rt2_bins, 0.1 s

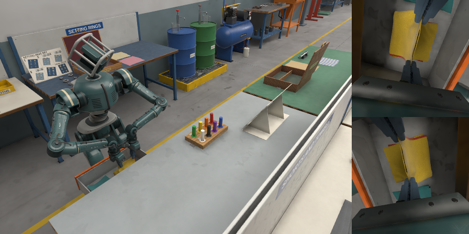R 361 -111 771, 2 13 -99, 100 6 3, 3. L 353 -4 768, 5 -13 -99, -100 -6 -4, 3. Base. Camera 1450 -676 1889, -59 59 -54, 72 69 -3

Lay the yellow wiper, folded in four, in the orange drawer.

0 123 128 122 128 125 131 254 123 127 123 126 127 130 254 128 128 128
